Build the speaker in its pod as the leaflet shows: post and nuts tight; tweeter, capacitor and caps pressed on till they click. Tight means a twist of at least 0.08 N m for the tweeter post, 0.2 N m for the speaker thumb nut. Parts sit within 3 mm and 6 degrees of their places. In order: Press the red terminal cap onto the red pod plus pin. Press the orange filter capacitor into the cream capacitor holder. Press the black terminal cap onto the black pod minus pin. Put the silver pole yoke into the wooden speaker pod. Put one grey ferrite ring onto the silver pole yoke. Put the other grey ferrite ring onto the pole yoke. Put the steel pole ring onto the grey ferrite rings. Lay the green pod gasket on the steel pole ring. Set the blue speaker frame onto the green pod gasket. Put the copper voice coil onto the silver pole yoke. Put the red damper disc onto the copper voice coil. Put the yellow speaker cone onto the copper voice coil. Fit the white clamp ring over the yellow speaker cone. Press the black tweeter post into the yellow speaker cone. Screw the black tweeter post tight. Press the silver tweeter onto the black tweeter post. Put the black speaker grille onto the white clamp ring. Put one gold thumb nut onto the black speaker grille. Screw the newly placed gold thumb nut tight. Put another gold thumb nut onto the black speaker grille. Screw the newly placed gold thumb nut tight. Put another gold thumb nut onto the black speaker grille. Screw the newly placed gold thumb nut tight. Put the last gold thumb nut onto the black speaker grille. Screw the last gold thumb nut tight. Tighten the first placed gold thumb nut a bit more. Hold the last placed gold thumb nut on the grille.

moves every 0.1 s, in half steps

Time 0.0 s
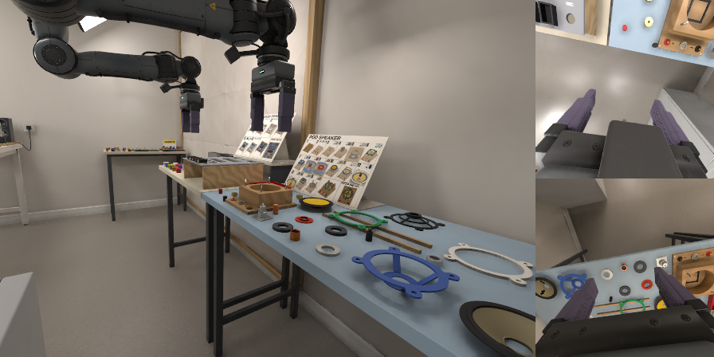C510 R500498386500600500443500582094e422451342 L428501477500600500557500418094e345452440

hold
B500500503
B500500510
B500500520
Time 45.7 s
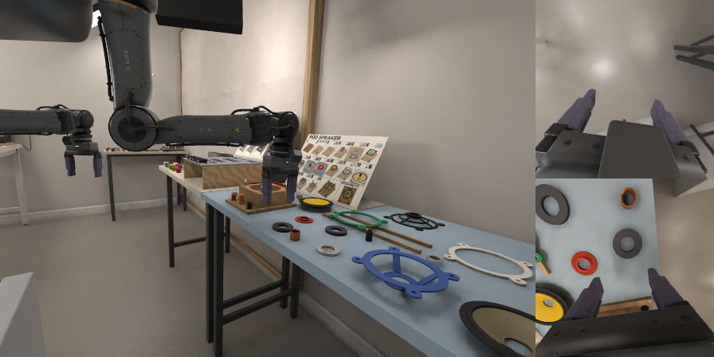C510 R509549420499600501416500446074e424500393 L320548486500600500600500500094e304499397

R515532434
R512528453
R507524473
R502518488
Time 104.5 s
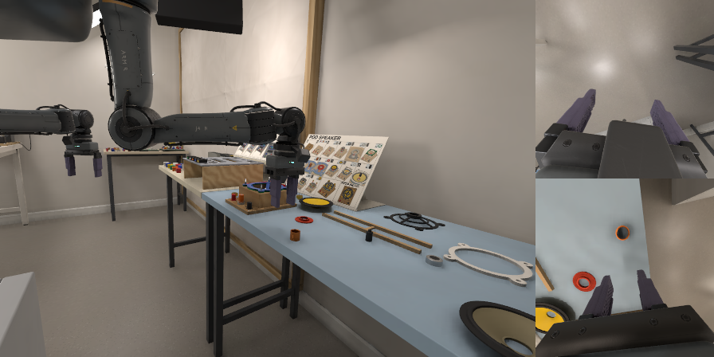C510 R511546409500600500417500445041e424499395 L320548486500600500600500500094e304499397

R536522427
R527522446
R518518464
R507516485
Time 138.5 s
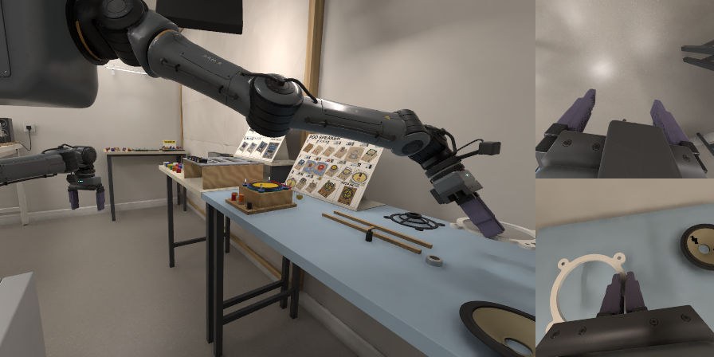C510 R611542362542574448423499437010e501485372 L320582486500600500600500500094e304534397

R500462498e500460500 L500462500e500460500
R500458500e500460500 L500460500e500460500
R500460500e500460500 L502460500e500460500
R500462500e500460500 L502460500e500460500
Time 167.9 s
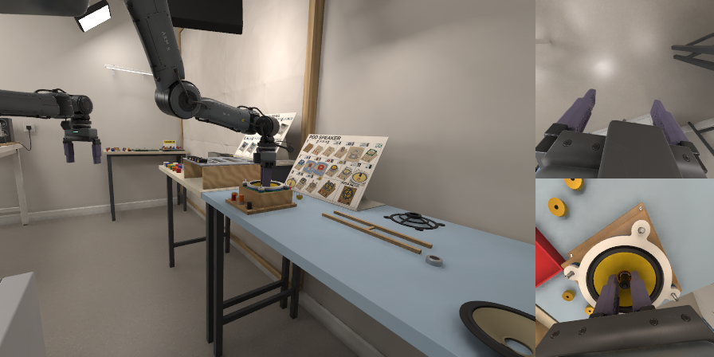C510 R498548470500600500524500403023e437479422 L320535486500600500600500500094e304486397

hold
R502500500500454500500e505510472
R502500500500410500500
R501500496500396500500
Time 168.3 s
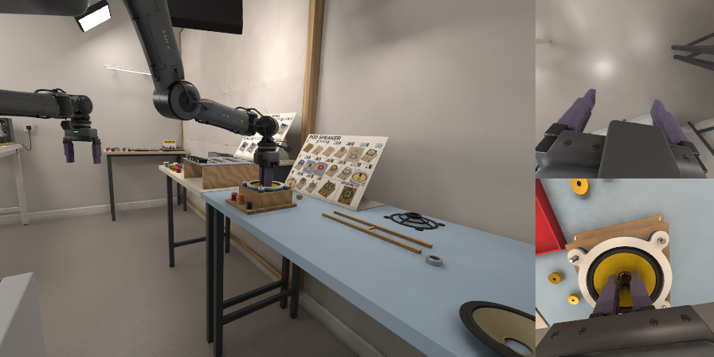C510 R498548470500600500564499423023e438480417 L320535486500600500600500500094e304486397

R500500500500394500500
R500500502500394500500
R500500500502394500500
R500500498502394500500
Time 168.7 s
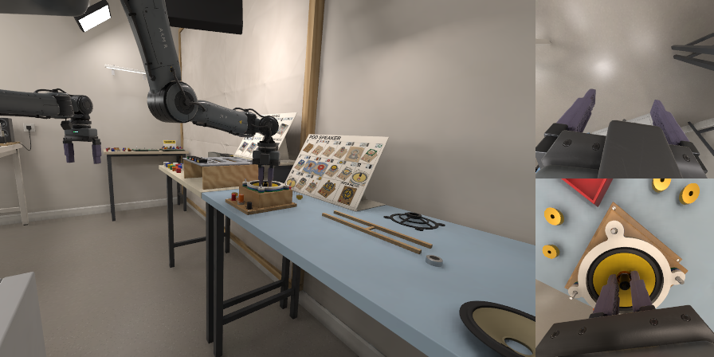C510 R498548470501600500599499485023e439483409 L320535486500600500600500500094e304486397

R498500500500396500500
R500500500500396500500
R502500500500396500500
R500500500500396500500
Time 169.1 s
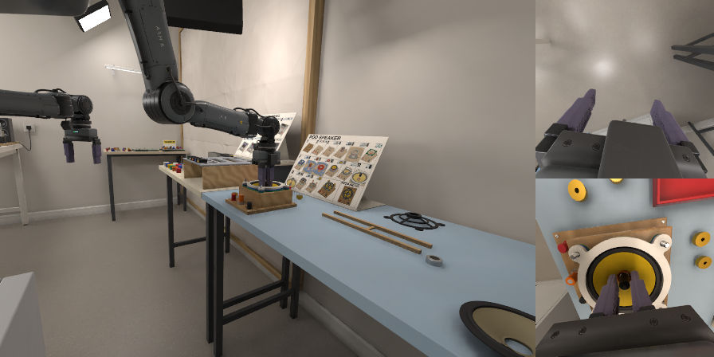C510 R498548470501600500572500569023e438484404 L320535486500600500600500500094e304486397

R498500500500396502500
R500500500500396502500
R500500500502396500500
R500500500502396500500
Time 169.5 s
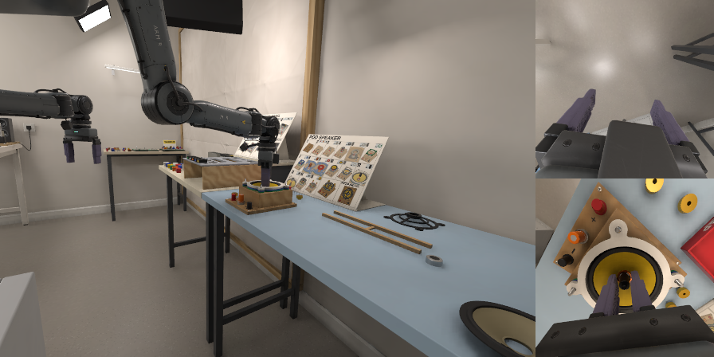C510 R498548470501600500509500600023e438484402 L320535486500600500600500500094e304486397

R500500500500396500500
R502498500500396500500
R500500500500396500500
R500500500500394500500
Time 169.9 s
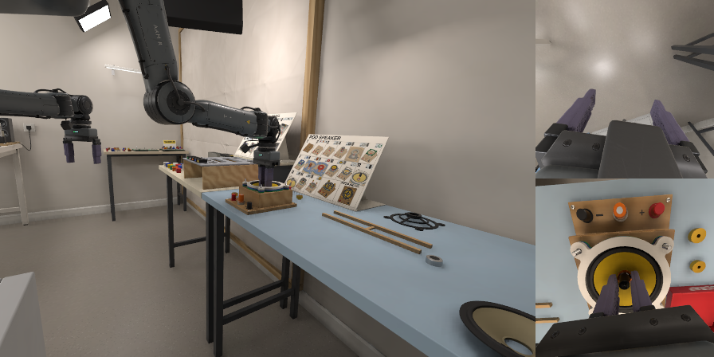C510 R498548470501600500434500575023e440484402 L320535486500600500600500500094e304486397

R500500500500396500500
R500500502500396500500e525494508
R500500500498396500500
R502500500498396500500
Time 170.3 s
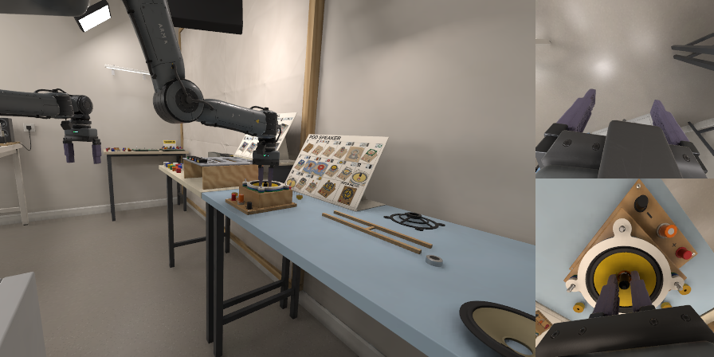C510 R498548470501600500400501492023e445483402 L320535486500600500600500500094e304486397

R500500500500396502500
R500500500500396502500
R500500502500396500500
R500498500500396500500e536488502
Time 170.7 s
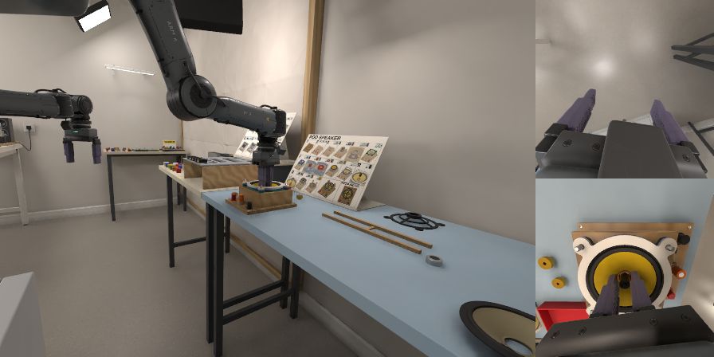C510 R498548470501600500437501422023e452481403 L320535486500600500600500500094e304486397

R500500498500396502500e520494503
R500500500500396500500e510496502
R498500502500394500500e504498501
R500500500500394500500e500500502
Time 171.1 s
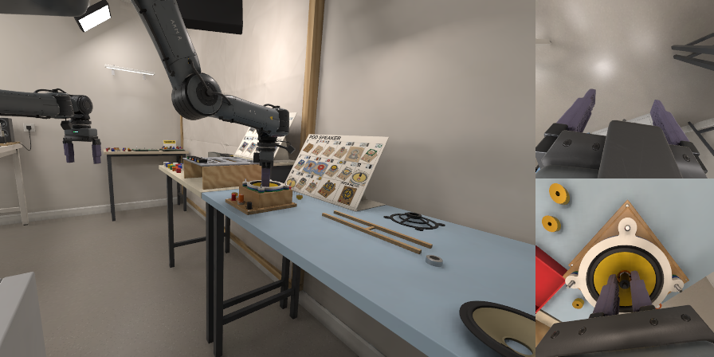C510 R498548470500600500515500401023e455480404 L320535486500600500600500500094e304486397

R500500500500396500500e498500502
R500500500500396500500e498500500
R500500500500394500500e498500500
R500500500500394500500e502500498
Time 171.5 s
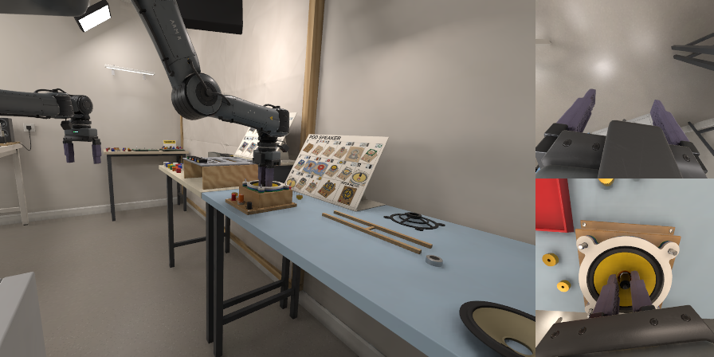C510 R498548470500600500576500435023e455480404 L320535486500600500600500500094e304486397

R500500500500400500477e506498499
R502500500500428500500
R500500500500460500500
R500500498500484500500
